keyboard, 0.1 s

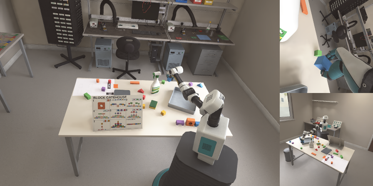R 451 1133 1663, 26 94 23, -67 0 74, 31, tips 15 22 124, 24 68 126, 6 68 125, -10 42 56, -22 42 51. Base. Camera 1256, 6 63 77, 100 -10 0

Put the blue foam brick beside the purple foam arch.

> x15 B 2 18 -1.1
